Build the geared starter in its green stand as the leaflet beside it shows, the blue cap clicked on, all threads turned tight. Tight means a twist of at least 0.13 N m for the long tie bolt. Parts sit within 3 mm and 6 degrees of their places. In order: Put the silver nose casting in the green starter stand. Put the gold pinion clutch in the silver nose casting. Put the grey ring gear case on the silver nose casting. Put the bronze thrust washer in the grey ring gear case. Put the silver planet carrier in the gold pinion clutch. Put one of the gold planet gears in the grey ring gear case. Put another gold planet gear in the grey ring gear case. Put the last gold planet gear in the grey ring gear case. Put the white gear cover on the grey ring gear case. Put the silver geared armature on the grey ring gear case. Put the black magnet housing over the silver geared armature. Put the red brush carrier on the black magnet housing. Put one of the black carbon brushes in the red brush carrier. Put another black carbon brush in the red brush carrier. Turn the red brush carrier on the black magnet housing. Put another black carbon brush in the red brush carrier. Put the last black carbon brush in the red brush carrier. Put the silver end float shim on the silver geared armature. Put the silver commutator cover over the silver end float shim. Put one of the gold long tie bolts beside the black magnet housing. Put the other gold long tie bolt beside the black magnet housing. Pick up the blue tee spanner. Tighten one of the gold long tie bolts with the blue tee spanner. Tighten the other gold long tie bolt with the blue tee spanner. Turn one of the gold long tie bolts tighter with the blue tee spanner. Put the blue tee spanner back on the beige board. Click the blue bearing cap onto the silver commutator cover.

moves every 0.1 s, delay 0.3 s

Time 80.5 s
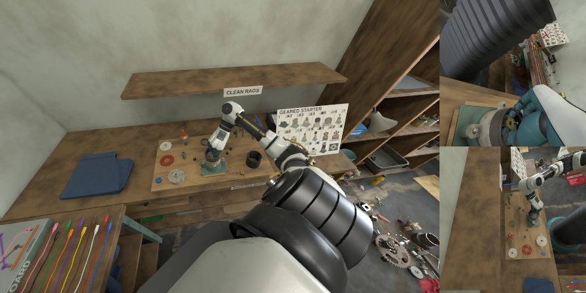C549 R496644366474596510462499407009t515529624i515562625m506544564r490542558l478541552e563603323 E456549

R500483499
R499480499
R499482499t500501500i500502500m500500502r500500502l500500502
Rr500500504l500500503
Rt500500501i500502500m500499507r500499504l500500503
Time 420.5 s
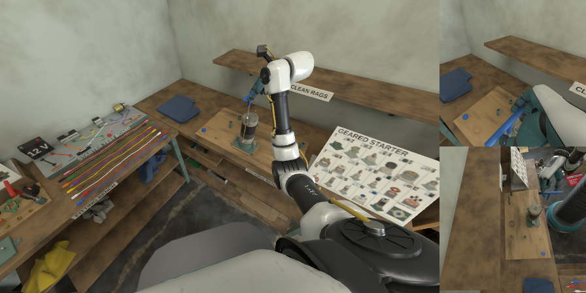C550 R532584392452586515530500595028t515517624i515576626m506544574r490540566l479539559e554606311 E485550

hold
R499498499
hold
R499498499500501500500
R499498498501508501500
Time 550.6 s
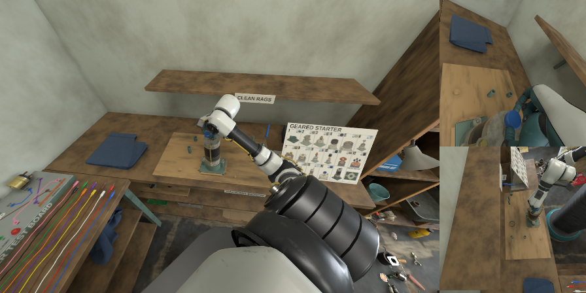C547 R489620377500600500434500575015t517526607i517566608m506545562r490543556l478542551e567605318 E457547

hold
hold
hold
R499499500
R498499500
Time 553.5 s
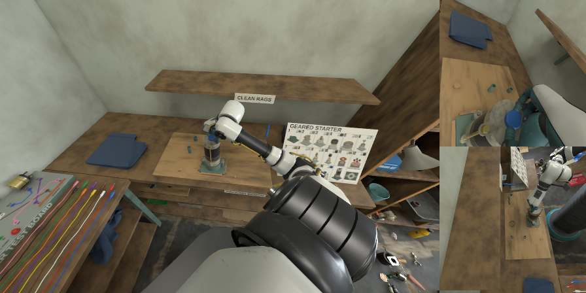C547 R490624377499600501434499575015t517526607i518566608m506545562r490543556l478542551e568606316 E457547

hold
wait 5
Rt500503499i500495498
Rt500501500i500498500
Rt500499500i500501500
Rt500496501i500503500
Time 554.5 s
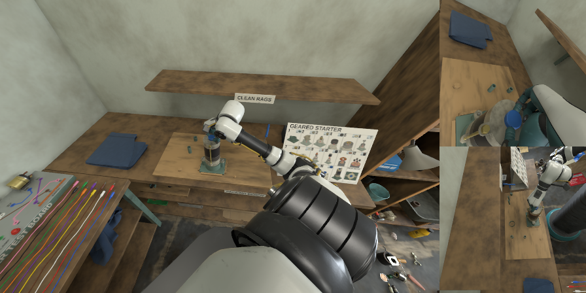C547 R490624377499600501434499575015t517526607i517566608m506545562r490543556l478542551e568606316 E457547

Rt499495500i500505500
Rt499493500i499507500m500499505r500498504l500500503
Rt499497499i499505499m500498507r500499504l500499503
Rt500499499i500502499m500499508r500498507l501498506
R499497500m500500506l500499503
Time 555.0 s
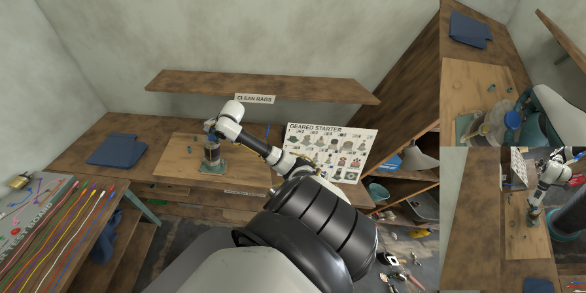C547 R490624377499600501434499575022t517522607i517571608m506545562r490543556l478542551e568606316 E457547

R499488500m500500505r500500503l500500503
R499477499r500500502l500500502
R498470499r500500502
R498471499
R498481499r500500501l500500501
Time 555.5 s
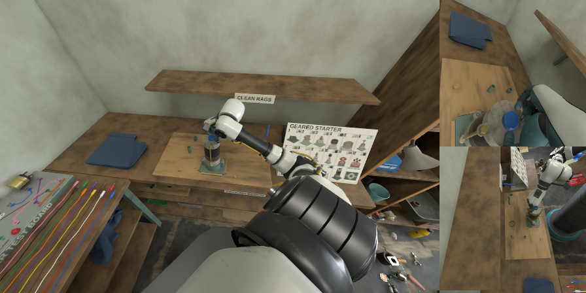C547 R491620377500600501434499575025t516519606i517575607m506543574r490541564l478540558e569603318 E457547

hold
Rl501499501
hold
hold
R499499499
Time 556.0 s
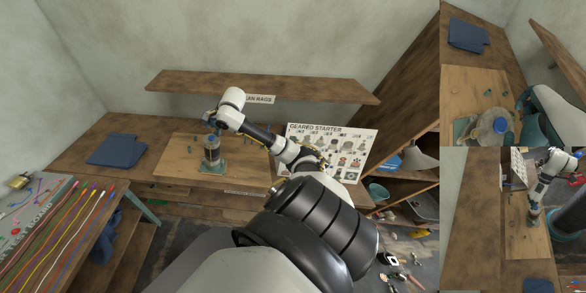C547 R490612377499600501434499575025t516519606i517575607m506543574r490541566l479539560e570598322 E457547

Ri499500501
Rt509507503i499507504m500500506r500500502
Rt534523502i500529508m498510531r500498515l500499504
Rt548542492i503554498m497553550r496523547l496507529
Rt540557477i506555486m498597528r492574547l488542544
Rt512560466i508533485m500596493r492603511l478575523
Rt492543473i508515489r496578483l483570498
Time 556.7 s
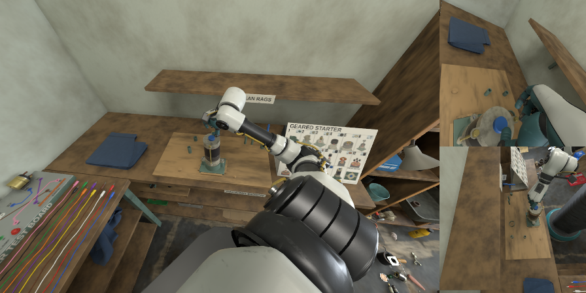C547 R491612377499600501434499575023t530527610i516586613m506543586r490539570l479538561e570598322 E457547

Rt492520484i505503497m501511492r501525487l495537487
Rt493503500i499490510m500494505r501502498l500513491
Rt495487510i491461526m499454520r501479513l502498501
Rt486473515i491430527m500412501r504430510l507462514
Rt476461509i495426514m502410463r507408476l515427496
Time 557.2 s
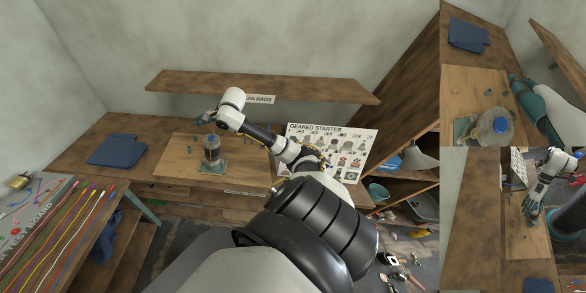C547 R491612377499600501434499575031t563600574i526642599m504650606r482640602l458615592e571598322 E457547

Rt467459496i500447500m503446454r506431450l516433469
Rt477471493r503474456l504463457
Rt487484495m501497492r501497481l505492473
Rt494494498i500497499m500499494r500500494l503500491
R498499499500502500500t496497498i500498500m500500495l501500497
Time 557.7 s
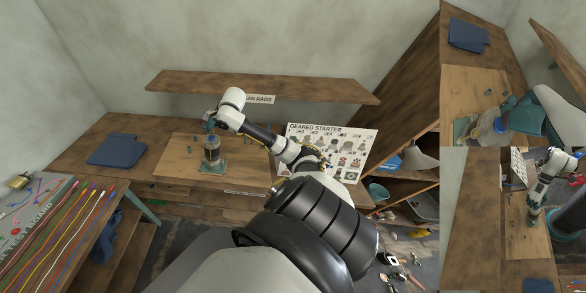C547 R491612377499600501434499575000t536562587i517558627m505546587r489543587l472546588e571598322 E457547

R499499498504508503500i500498500m500501496
R499500497507515506500t499499499i500498500
R500500496509519507500
R500501496509520508500
R499501496510520508500
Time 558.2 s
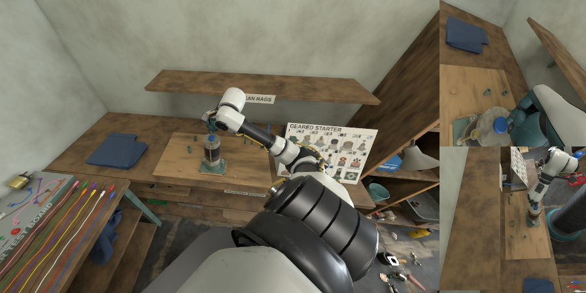C547 R490612377498600503438497578000t521545581i517549625m506543575r490540566l477538560e571599321 E457547

R499502497510520508500
R499501497510520507500
R499501497509519506500
R499501497506512504500
hold
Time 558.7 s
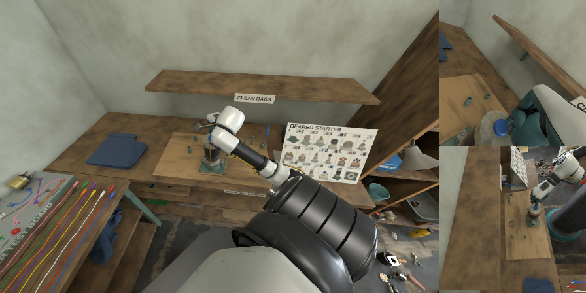C547 R491613376488597521469476592000t521544580i517547624m506544574r490540566l477538560e561616309 E457547

R500499500501501500500
hold
R499498499
R499501498
R498506498
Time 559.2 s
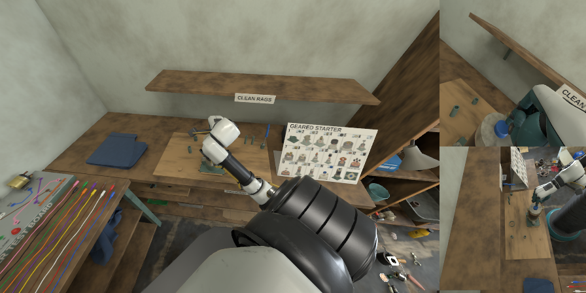C547 R491614376486594532488467594000t521544580i517547624m506544574r490540566l477538560e549627299 E457547

R499509498
R499507499
R499505499
R499504500
R499504499
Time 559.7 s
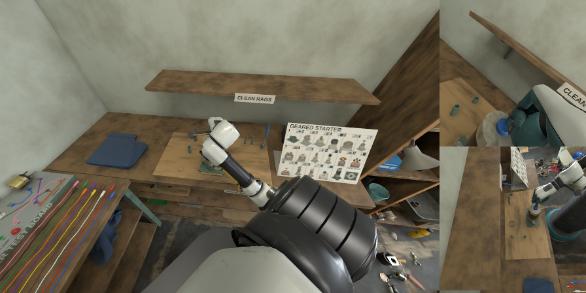C547 R491616376486594532488467594000t521544580i517547624m506544574r490540566l477538560e549628297 E457547

R499506499
R499507499
R499509500
R499511500498500499500
R499512501i500498499
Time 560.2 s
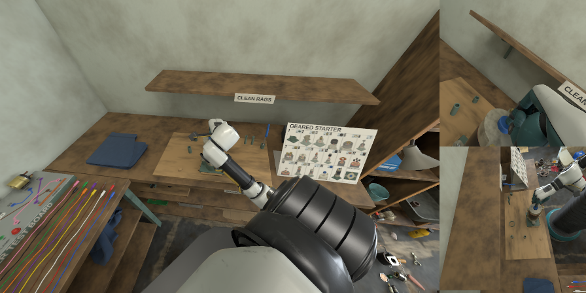C547 R491617377486593533488466593000t521544580i517548625m506544574r490540566l477538560e550628296 E457547

R499513501
Ri500499500
Ri500501500
R499513501i500499500
hold
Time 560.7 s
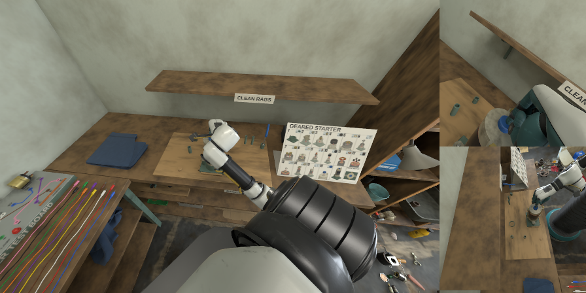C547 R491618377485593533488465593000t521544580i517549625m506544574r490540566l477538560e550628296 E457547

R499512501
R499508501i500497499
R499503501
R499498501
R499493500i500498499
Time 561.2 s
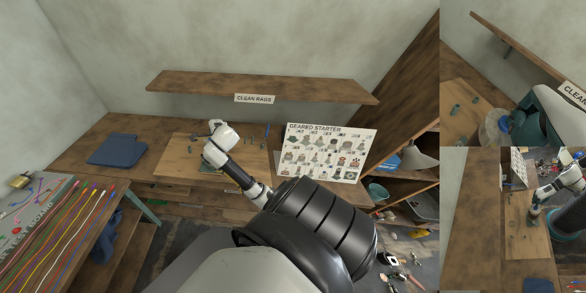C547 R491618377486593533488465593000t521544580i517548625m506544574r490540566l477538560e550628296 E457547

R499488499
R499485498i500501500
hold
R499495498i500502501
hold
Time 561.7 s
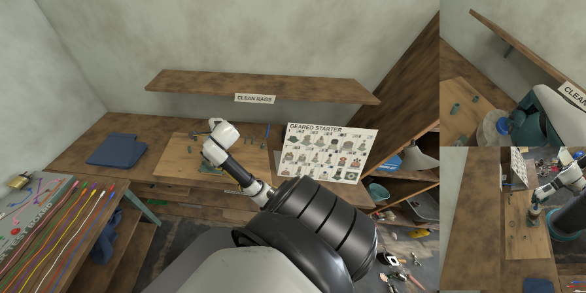C547 R491616376486594531488467594000t521544580i518545623m506544574r490540566l477538560e549627297 E457547

hold
hold
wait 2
R497499499
hold
hold
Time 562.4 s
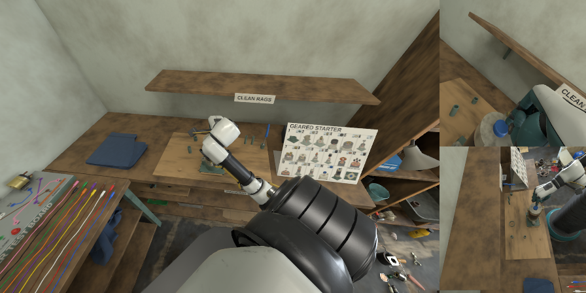C547 R491614376487594531488467594000t521544580i518548625m506544574r490540566l477538560e549627299 E457547

R499498499
hold
hold
R496486499
R490474499
R476471499
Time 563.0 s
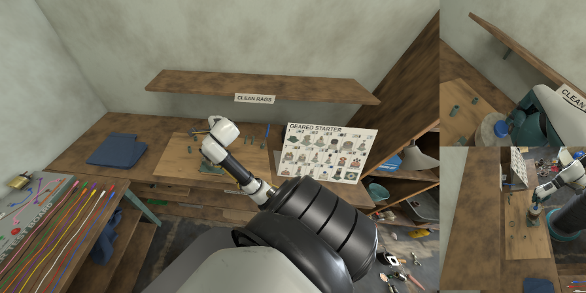C547 R491613376487594531488467594000t521544580i518548625m506544574r490540566l477538560e548627299 E457547

R463476498
R453478498
R451478498
R452479498
R455479498
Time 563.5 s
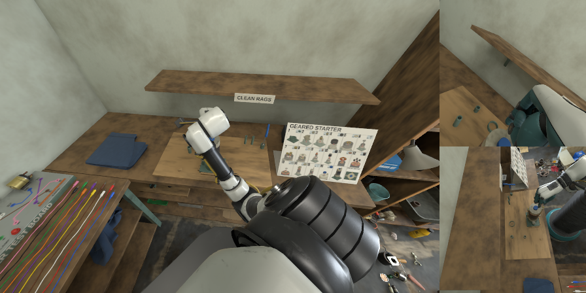C547 R478602376486594531488467594000t521544580i518548625m506544574r490540566l477538560e515628299 E457547

R471485498
R487492498
hold
hold
R501499498
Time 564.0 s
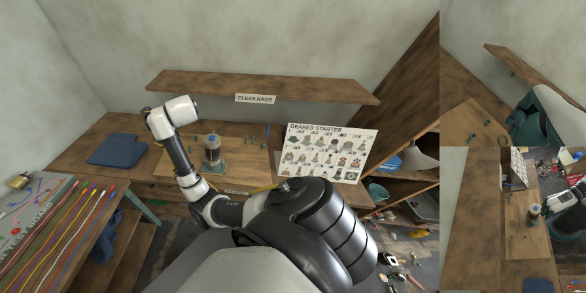C547 R461594376487594531487468594000t521544580i518548625m506544574r490540566l477538560e490620295 E457547

hold
Rt500500502i499502501
Rt499499516i499516504m500500510r500499504l501500501
Rt497483536i500531504m498512532r500499521l501498512
Rt495456540i503548500m498541547r498523548l499508536
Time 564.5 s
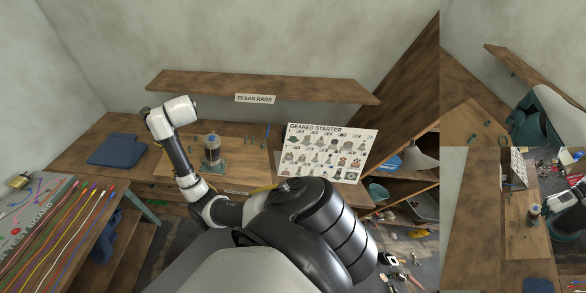C547 R461595375487594531488467594000t521544580i518548625m506544574r490540566l477538560e490620294 E457547

Rt496451525i504537498m498554537r497558549l495540546
Rt498461506i504529495m500546517r498560530l493562529
Rm500526502l495554505
Rt499492498m500511499r500518498l500525495
Rr500509498l501508497
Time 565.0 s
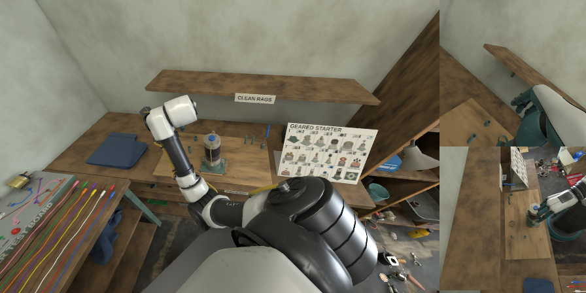C547 R461595375487594531488467594076t516500625i520594627m504589625r487577622l475561606e490620294 E457547

Ri500503499m500502500l500505498
hold
hold
hold
hold
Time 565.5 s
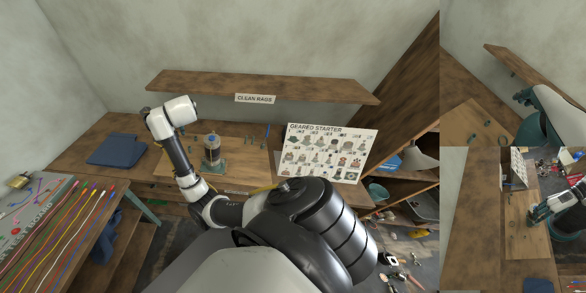C547 R461595375487594531488467594096t515488623i521604625m504606625r487606621l472603603e490620294 E457547

hold
hold
hold
hold
hold
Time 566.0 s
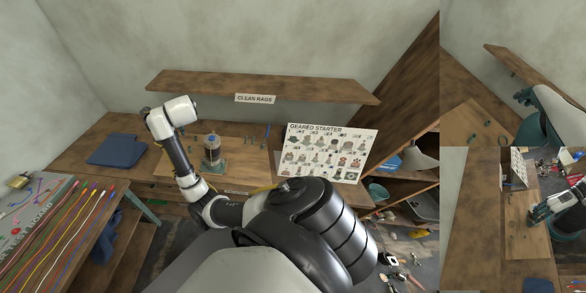C547 R461595375487594531488467594096t515488623i521606624m504607625r487607621l472604602e490620294 E457547

hold
hold
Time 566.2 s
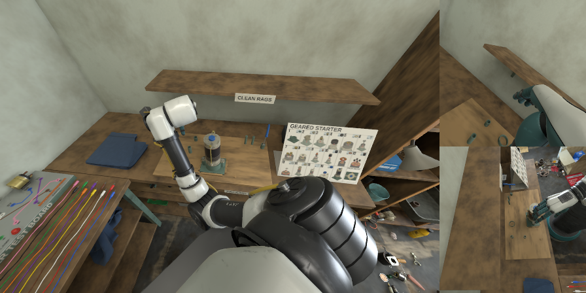C547 R461595375487594531488467594096t515488623i521606624m504607625r487607621l472604602e490620294 E457547

hold
hold
hold
hold
hold
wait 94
done
